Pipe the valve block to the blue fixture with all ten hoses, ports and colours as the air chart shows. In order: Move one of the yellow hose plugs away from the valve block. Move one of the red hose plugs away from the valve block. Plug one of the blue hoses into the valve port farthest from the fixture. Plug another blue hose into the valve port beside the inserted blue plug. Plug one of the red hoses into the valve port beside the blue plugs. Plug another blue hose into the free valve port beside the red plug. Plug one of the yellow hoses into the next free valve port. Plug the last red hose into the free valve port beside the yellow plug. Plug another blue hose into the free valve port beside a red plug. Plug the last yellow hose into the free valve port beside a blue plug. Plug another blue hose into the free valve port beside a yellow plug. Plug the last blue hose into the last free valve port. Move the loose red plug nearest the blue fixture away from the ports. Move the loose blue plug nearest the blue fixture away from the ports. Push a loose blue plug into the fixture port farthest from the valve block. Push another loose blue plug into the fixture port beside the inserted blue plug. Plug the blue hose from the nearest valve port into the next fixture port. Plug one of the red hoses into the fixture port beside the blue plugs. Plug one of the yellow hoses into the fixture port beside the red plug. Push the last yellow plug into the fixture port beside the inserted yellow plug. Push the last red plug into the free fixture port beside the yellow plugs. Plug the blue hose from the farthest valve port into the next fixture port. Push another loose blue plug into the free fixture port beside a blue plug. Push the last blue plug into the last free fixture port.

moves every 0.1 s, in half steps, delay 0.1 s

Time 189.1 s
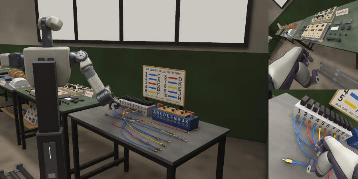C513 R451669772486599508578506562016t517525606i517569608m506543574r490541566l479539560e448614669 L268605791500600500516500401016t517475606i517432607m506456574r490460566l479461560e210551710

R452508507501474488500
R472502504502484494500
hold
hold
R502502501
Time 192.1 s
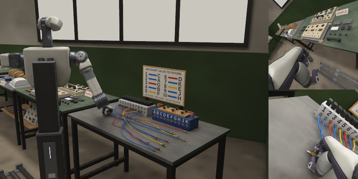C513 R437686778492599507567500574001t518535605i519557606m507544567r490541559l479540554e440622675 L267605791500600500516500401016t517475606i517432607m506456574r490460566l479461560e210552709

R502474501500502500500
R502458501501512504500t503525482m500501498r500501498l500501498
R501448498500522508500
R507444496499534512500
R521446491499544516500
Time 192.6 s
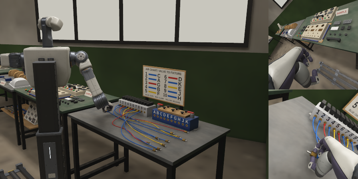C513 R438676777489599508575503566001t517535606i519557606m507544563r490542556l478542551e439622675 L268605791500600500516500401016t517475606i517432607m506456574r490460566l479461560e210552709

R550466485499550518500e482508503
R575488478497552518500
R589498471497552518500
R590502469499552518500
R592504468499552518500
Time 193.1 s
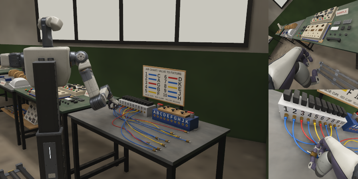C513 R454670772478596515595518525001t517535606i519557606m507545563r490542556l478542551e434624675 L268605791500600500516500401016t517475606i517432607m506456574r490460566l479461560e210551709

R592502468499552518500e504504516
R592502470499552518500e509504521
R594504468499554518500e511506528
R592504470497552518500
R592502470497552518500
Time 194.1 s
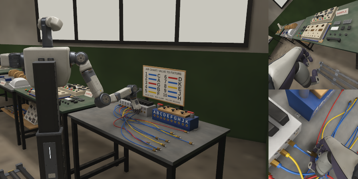C513 R502672757471587540564549441001t518535606i519557606m507545563r490542556l478542551e441626691 L268605791500600500516500401016t517475606i517432607m506456574r490460566l479461560e210552709

R550528522e536482543
R539522532498504499500
R533512530
R517506519
hold
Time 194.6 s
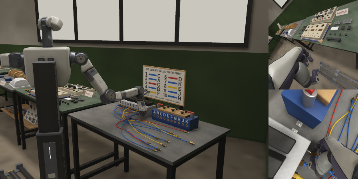C513 R514677763472586542557550435001t519535606i519558607m507545563r489543556l478542551e450622703 L268605791500600500516500401016t517475606i517432607m506456574r490460566l479461560e210551709

R500500500
hold
hold
hold
hold
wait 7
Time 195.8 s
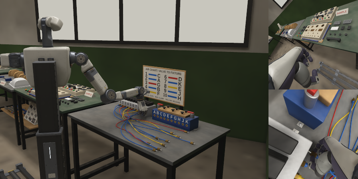C513 R514677763473587542557550435001t519535606i519558607m507545563r489543556l478542551e450621704 L268605791500600500516500401016t517475606i517432607m506456574r490460566l479461560e210551709

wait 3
R501498502502490499500
R505498505502484499500
R503498503502488499500
hold
hold
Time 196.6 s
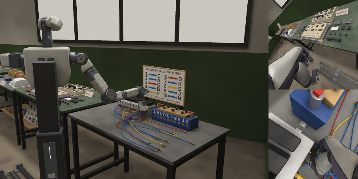C513 R514677764470586541562550440001t519535606i519558607m507545563r489543556l478542551e451621703 L268605791500600500516500401016t517475606i517432607m506456574r490460566l479461560e210551709

hold
hold
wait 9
R502500501500498500500
R503500503500496500500
R507500506
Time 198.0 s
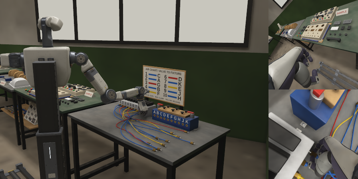C513 R514677764470586541563550440001t519535606i518558607m507545563r489543556l478542551e451621703 L268605791500600500516500401016t517475606i517432607m506456574r490460566l479461560e210551709

R509500507
R508498509498502499500
R507498510
R506498508499502502500
hold
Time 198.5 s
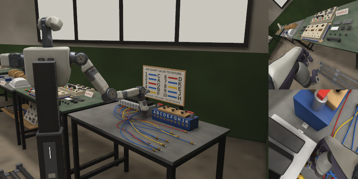C513 R516677765470587540563550440001t519535606i518558607m507545563r489543556l478542551e452620705 L267605791500600500516500401016t517475606i517432607m506456574r490460566l479461560e210551710

Rt502524481i505477484
hold
R507498506504500501500
R508498509517504513500
R511498513532506528500
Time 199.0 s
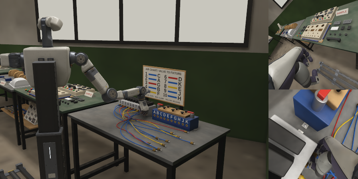C513 R516677766469586541562551440001t518536606i519558607m507545563r489543556l478542551e452620706 L267605791500600500516500401016t517475606i517432607m506456574r490460566l479461560e210551710

R515498515539508538500
R513496512531508536500
R513494512490508497500
R511494513456506465500
R511494512488504492500t507523483i506475482
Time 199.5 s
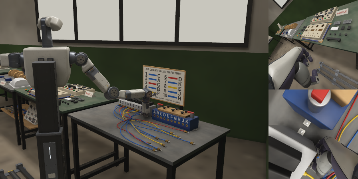C513 R517676768457570558545572447000t515537605i518559608m507545563r489543556l478542551e456617710 L267605790500600500516500401016t517475606i517432607m506456574r490460566l479461560e210551709

R513496512532502532500t507522484i506475480
R516496509510498507500t506520487i506474479
R516496509471496465500
R514498510492494483500
R514502510539494525500
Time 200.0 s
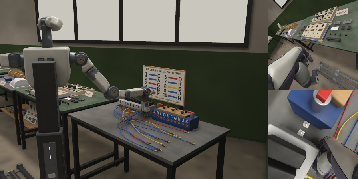C513 R518676768464579550550562439000t514538603i518559610m507545563r489543556l478542551e455617710 L267605790500600500516500401016t517475606i517432607m506456574r490460566l479461560e210551709

R514500510541496530500
R514500508
hold
hold
R511496512470504475500
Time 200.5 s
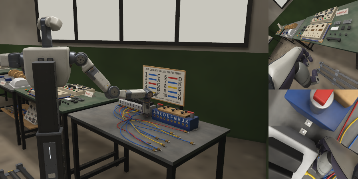C513 R517676769453562563541578453000t514537603i518559609m507545563r489543556l478542551e457615711 L267605790500600500516500401016t517475606i517432607m506456574r490460566l479461560e210551709

R511494513449508461500
R512496510487504494500
R514496508534498533500
R517496507513492504500
R515498506475490462500
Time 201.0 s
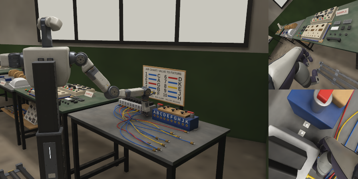C513 R518676769457569558542572445000t514538602i518559609m507545563r489543556l478542551e457615712 L267605791500600500516500401016t517475606i517432607m506456574r490460566l479461560e210551710

R511500505497492482500
R511504505537494525500
R513502506539496530500
R513502504519498514500
R511502505
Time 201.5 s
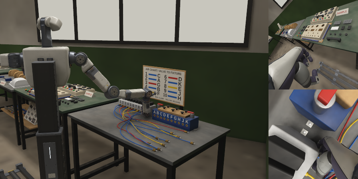C513 R518676769453563562545577455000t515537603i518559609m507545563r489543556l478542551e457615711 L267605791500600500516500401016t517475606i517432607m506456574r490460566l479461560e210551710

hold
hold
R506502502502498499500
R501500496503498497500
R498500493503496497500
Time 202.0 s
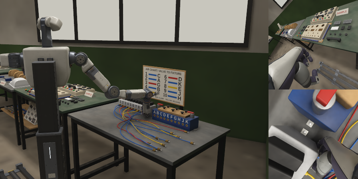C513 R518676769453562563544578456000t516537603i518559609m507545563r489543556l478542551e457616710 L267605791500600500516500401016t517475606i517432607m506456574r490460566l479461560e210551709

R496500493
R496500493
R496500493
hold
hold
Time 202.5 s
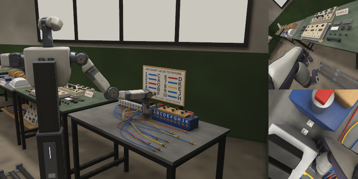C513 R518676769453562563546578458000t518537603i518559609m507545563r489543556l478542551e455617708 L268605791500600500516500401016t517475606i517432607m506456574r490460566l479461560e210551709

R502502499496500499500
R507502504491502495500
R509500507485504487500
R511500505480502482500e499500496
R506500502486500484500e498504487
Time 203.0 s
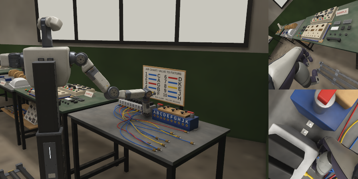C513 R518676769456567559548574453000t516537603i518559609m507545563r489543556l478542551e456617709 L267605791500600500516500401016t517475606i517432607m506456574r490460566l479461560e210551710

R502500499495498488500t503517491i505480485
R501500496t501506498i502492496
Rt500499500i500501500
Rt500496502i500503500
Rt499495501i499504499
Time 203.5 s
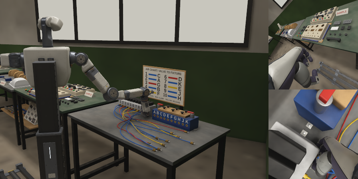C513 R518676769461574555555566449001t516536604i519560610m507545563r489543556l478542551e454618707 L268605791500600500516500401016t517475606i517432607m506456574r490460566l479461560e210551709

Rt500488502i499510498m500499505r500499502l500499504
Rt500487502i499508498m500500506r500498506l500499503
Rt501493502i499505499m500500506r500499504l501498506
Rt501500501i500500499m500500506r500499503l501500503
R500498500i500499500m500499505r501498503l500500503
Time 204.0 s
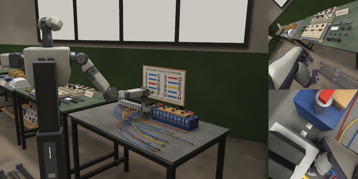C513 R518676768461574555555566449020t516522606i517570608m507544569r490541561l478540554e455618706 L268605791500600500516500401016t517475606i517432607m506456574r490460566l479461560e210551710

R501494496r501498504l500500502
R505482483
R500468469499500498500r500501503l501499502
R477454462490500491500
R447448466482500482500t501504500i501495500
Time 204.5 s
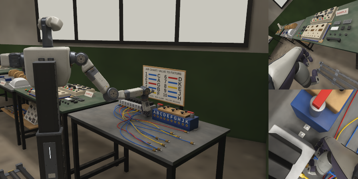C513 R519672765462575554555565448016t517525607i517569608m507543574r491539565l478540558e454618703 L268605791500600500516500401016t517475606i517432607m506456574r490460566l479461560e210551709

R418452489476502476500l500500501
R401460520474502474500t500504500i500495500
R399478557476502476500i500495500
R404496583478502481500t500502500i501495500
R411504595480502482500t500502500i501495500e485510568
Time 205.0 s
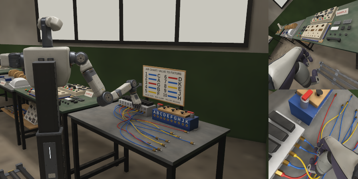C513 R499662765480590538565541436009t517530607i518563608m507543574r490540566l479539560e444625696 L267605791500600500516500401016t517475606i517432607m506456574r490460566l479461560e210551710

R410504597482500482500t500503500i500495500e484506577
R409504595482500482500t500503500i500495500
R407504592482502482500t500504500i500495500
R410504591482502482500i501495500
R414506592482502484500t500504499i501495499
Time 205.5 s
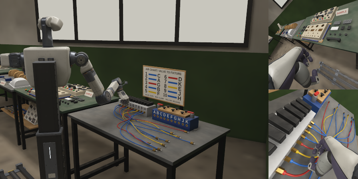C513 R475663789497598522569518430001t517534607i519556608m507543574r490540566l479539560e438627718 L268605791500600500516500401016t517475606i517432607m506456574r490460566l479461560e210551710

R428512584485500485500e443488598
R444520572489500488500t500503500e447484583
R473532551494500492500t500503500e469484558
R501538532497500497500t500504500
R515542519t500505500
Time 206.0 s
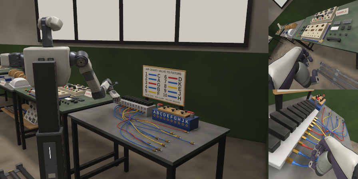C513 R460668809509599509570500428000t517538607i519551608m507543574r490540566l479539560e426623741 L267605791500600500516500401016t517475606i517432607m506456574r490460566l479461560e210551710

R520536518t500500499
R520522516t500502498i500497498m500500499r500500498l500500498
R516508517i500497498m500500497r500500497
R513502514t502512493i502488493l501500497
R509502511t504521486i505481486m500500497r500500497l501500497
